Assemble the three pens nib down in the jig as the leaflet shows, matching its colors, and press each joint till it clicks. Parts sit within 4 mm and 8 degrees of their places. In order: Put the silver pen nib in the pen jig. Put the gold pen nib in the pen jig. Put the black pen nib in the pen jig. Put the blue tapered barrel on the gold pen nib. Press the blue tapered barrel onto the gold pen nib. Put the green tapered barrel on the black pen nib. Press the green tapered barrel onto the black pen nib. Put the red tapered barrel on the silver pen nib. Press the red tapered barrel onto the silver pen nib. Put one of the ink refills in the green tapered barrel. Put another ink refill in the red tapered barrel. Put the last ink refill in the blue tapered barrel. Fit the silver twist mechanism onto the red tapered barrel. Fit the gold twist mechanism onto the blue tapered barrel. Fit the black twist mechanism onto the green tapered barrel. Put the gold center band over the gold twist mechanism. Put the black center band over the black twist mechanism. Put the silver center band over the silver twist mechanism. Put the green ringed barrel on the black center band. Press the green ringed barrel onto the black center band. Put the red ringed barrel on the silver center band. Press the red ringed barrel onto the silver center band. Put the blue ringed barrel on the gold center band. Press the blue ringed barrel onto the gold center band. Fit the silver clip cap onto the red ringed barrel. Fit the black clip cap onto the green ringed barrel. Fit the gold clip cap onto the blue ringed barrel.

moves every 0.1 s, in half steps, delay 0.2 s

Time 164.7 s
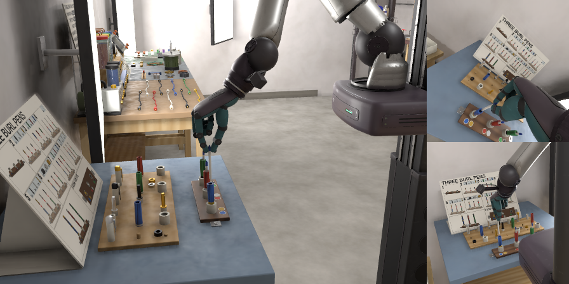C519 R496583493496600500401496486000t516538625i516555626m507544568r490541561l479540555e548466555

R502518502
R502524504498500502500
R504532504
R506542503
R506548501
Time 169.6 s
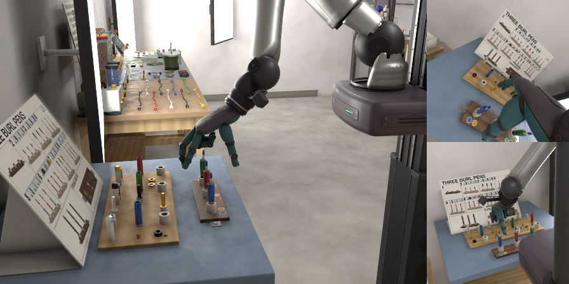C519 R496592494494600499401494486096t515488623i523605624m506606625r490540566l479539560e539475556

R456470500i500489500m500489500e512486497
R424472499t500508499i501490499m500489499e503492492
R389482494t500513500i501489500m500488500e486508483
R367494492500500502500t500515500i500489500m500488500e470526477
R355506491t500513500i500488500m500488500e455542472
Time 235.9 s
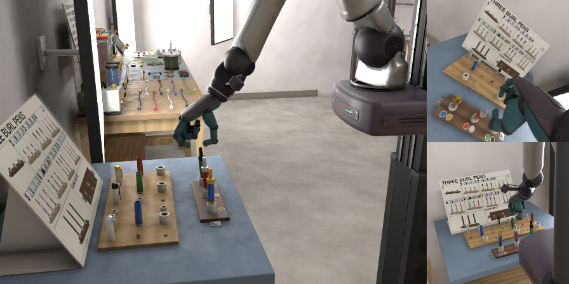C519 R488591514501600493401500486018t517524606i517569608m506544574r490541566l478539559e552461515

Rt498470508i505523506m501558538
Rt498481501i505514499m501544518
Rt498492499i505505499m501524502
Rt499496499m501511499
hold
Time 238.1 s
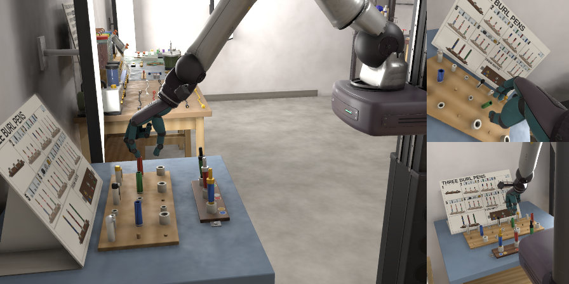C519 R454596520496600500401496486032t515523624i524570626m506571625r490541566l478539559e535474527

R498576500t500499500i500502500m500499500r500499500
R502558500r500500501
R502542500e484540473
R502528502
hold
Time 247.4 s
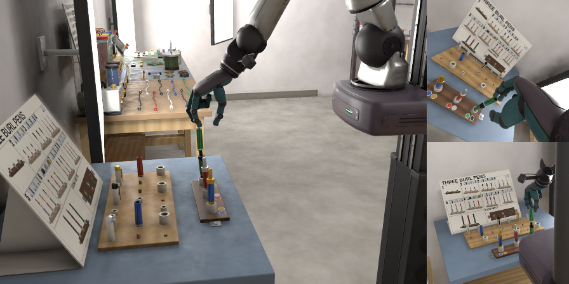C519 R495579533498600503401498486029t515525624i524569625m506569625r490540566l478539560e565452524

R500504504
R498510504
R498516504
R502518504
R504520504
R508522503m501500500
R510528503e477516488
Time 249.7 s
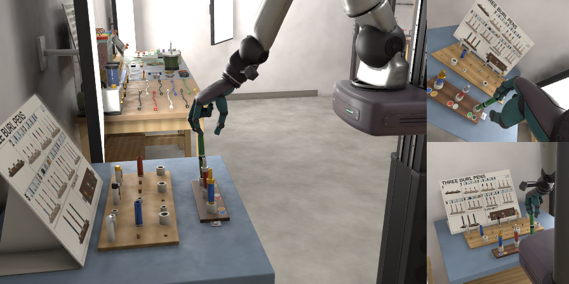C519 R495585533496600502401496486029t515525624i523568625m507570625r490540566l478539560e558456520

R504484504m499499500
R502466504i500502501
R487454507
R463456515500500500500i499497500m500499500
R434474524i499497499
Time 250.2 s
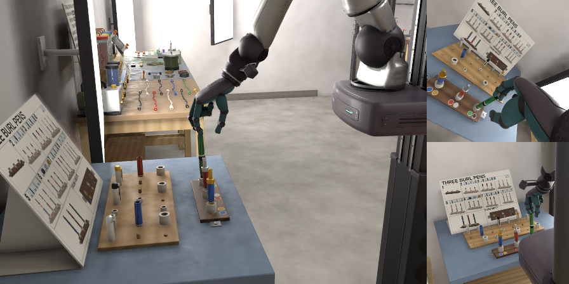C519 R496583533498600503401498486031t515525624i525572626m506570626r490540566l478539560e561454522

R405496533498500502500
R385516538e426540549
R375528543e412554550
R374538545498500504500e408564548
R376546545
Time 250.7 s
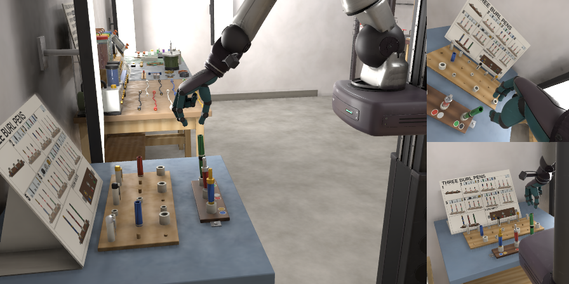C519 R485579537498600503401498486029t515525624i524569626m506569626r490540566l478539560e558455530

R379556543498500504500
R381566541
R395576535498500504500
R414584530
R442588521
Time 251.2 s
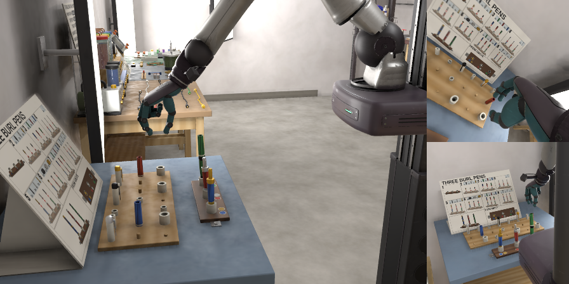C519 R460588545496600502401497486029t515525624i524569626m506569626r490540566l478539560e540469538

R467592513
R484586505
R494574501
R500558500
R502544502
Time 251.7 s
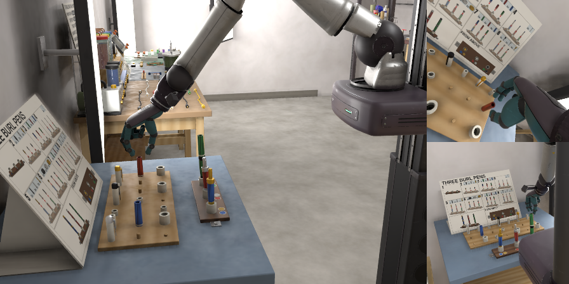C519 R446606550495600501401495486029t515525624i524569626m506569626r490540566l478539560e528486543

R502530502
R502518502
hold
hold
R502500500
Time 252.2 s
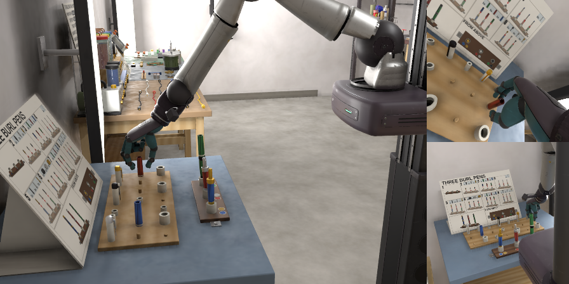C519 R446615550495600501401495486029t515525624i524569626m506569626r490540566l478539560e524493542

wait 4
R502500498
hold
hold
hold
Rt500503501i500494500m500494500
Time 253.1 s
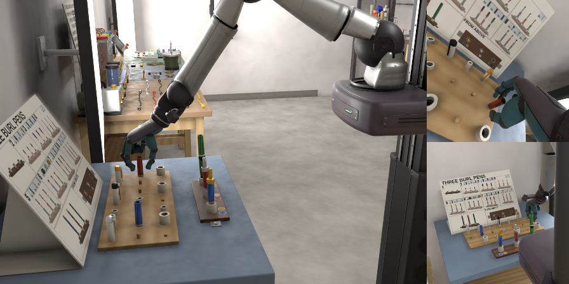C519 R446616550495600501401495486029t515525624i524569626m506569626r490540566l478539560e524493542

hold
R502498500t500504501i500494500m500494500
Rt500506500i500494500m500494500
Rt500506500i500494500m501494500
Rt500506500i500494500m501494500
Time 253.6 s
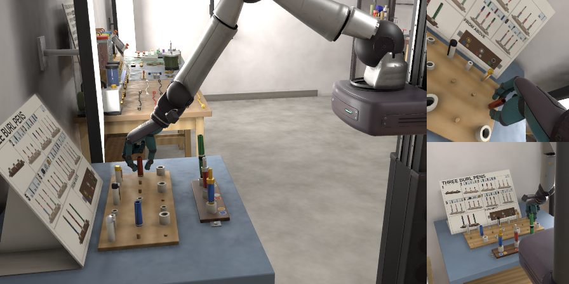C519 R446616550495600501401495486020t515528625i524563626m506563626r490540566l478539560e524493542

Rt500506500i500494500m500494500
Rt500503499i500498499m500498499
Rt501510496i499496498m499496497r500500499l501500499
Rt501517494i498493497m499493496r500500497l501500497
Rt502521492i498491496m499491495
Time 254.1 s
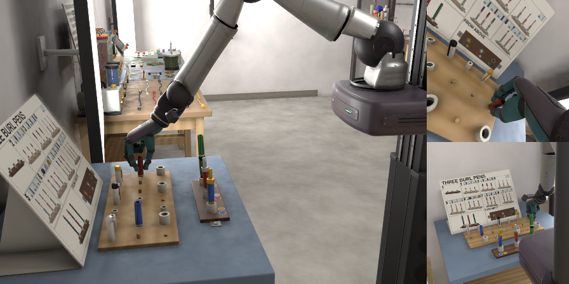C519 R446616550495600501401495486010t515532625i524557626m507557626r490540566l478539560e524493542

Rm500490495r500500497
Rt501517494i498490497r500500497l501501497
Ri498490497m500491496
Rt500517494r500500497
Rr500501497l500500498
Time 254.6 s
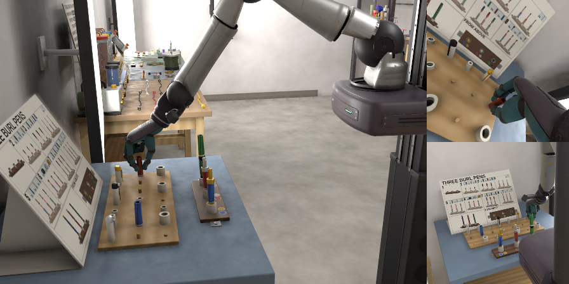C519 R446616550495600501401495486006t517536624i524557625m506557625r490540562l479539556e524493542

hold
Rt499517494r500501497l500500498
hold
hold
R502490500i497491496r500501499l500501499
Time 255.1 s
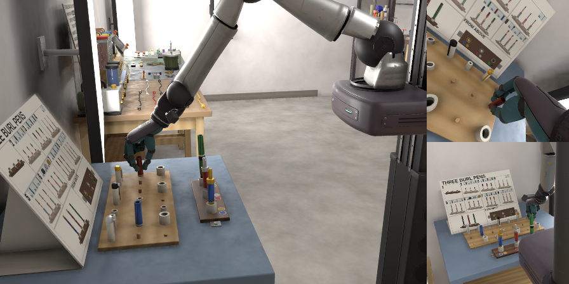C519 R446616550495600501401495486006t516536624i525556626m506557625r490541558l479540553e524493542

R502480500
R504462500
R510446497r500501499l500501499
R527428484
R547414466
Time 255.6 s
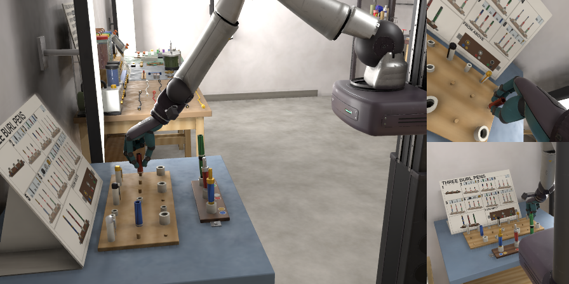C519 R446613550495600501401495486006t516536624i524556625m506557625r490542557l478541551e525491542

R569410446
R589412434
R602420427
R608426422
R611434420
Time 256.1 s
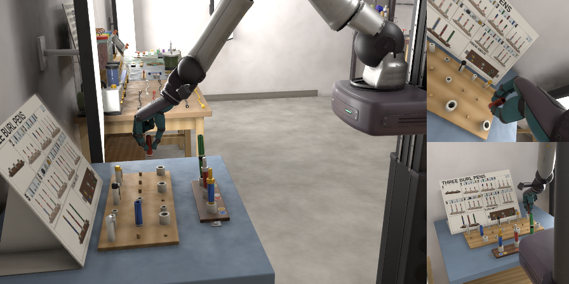C519 R456596541494600501401494486006t516536624i524556625m506557625r490542556l478542551e534476537

R613440418
R617448415
R617456413
R609470420e589458436
R598484429e577472437
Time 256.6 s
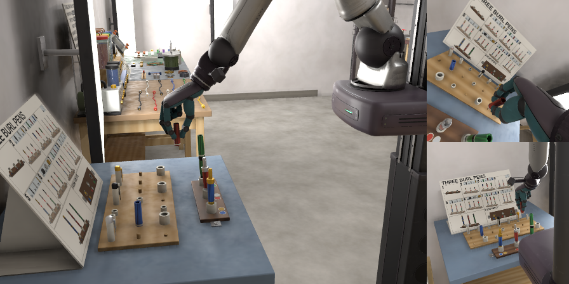C519 R477584525494600501401494486006t516536624i524556625m506557625r490542556l478542551e551461520

R574500449e549490441
R547510468e525504448
R525512484e509508461
Re502508474
hold
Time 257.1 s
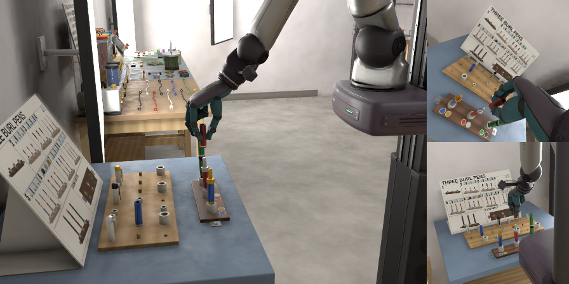C519 R492582514494600501401495486006t516536624i524556625m506557625r490542556l478542551e564456507

hold
hold
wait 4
R502498504t499517494r499501500
hold
hold
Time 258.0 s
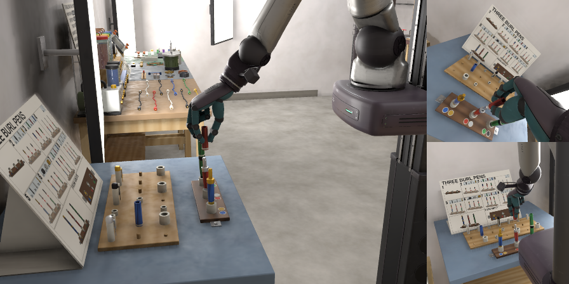C519 R494583512495600501401495486006t516536624i524556625m506557625r490542556l478542551e564457504

hold
R498506502
R496514502
R496522502
R498524502500500498500
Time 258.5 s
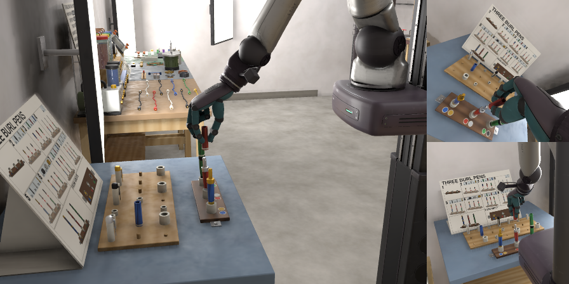C519 R493583513495600501401495486006t515536624i524556625m506557625r490543556l478542551e564457504

R500522502
R502520502
R502516502
R502514502
R502512502
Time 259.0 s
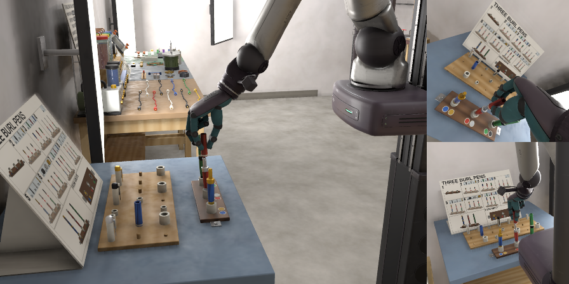C519 R493588513496600501401496486006t515536624i524556625m506557625r490543556l478542551e560460501

R502510502
hold
hold
hold
hold
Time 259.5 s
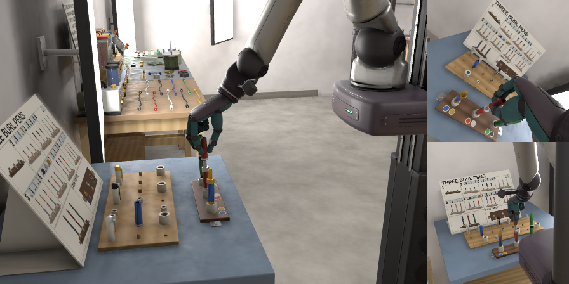C519 R493590513496600501401496486006t515536624i524556625m506557625r490543556l478542551e558462499

Rt499508497i499495498m500495498
Rt501500500i500499500m500499500
Rt500498500i500502500m500502500
Rt500497500i500505500m500504500
Rt499491500i501512500m500512500r500499502l500499501
Rt499490500i500512500m500512500r500500504l501497503
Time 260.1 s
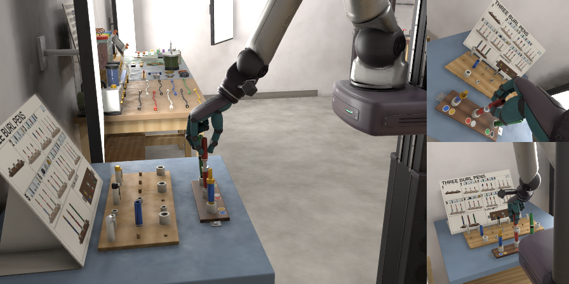C519 R493590513496600501401496486010t516533624i524558625m506558626r490543556l478542551e558462499

Rt500494500i499508500m500508500r500499505l501498505
Ri499502500m500502500r501497505
Rm500499500r500497504l500500502
Rr500498503l500501503
R502494502r500500502
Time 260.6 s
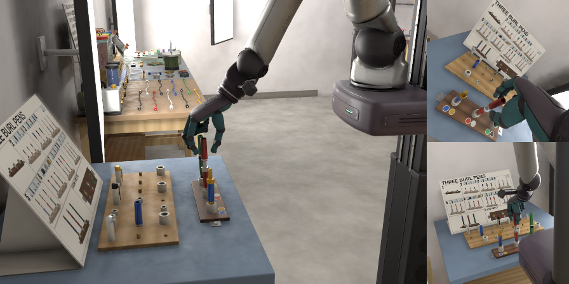C519 R493590513496600501401496486030t515525624i524569625m506569626r490541562l479539555e558462499

R502484502r500500502l500500503
R502466502
R502446502r500500502
R506438503
R516444505l501500501
